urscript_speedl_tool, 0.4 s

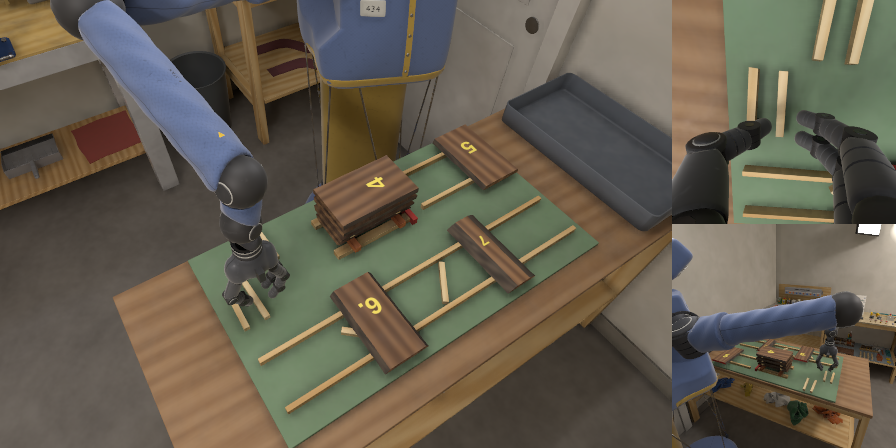R -165 958 525, 0 100 1, 82 0 57, 31, tips 0 -28 176, 15 25 177, -15 26 177. Base. Camera 1032, 1 80 60, 100 -1 0

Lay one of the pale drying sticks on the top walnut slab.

speedl(in_tool([0.006, -0.005, 0.064, 0.03, 0.00, 0.00]), a=5)
rq_move(220)
set_thumb([0.000, 0.020, 0.000])
set_index([0.000, -0.023, 0.001])
set_middle([0.000, -0.024, 0.001])
set_base([0.000, 0.000, 0.000])
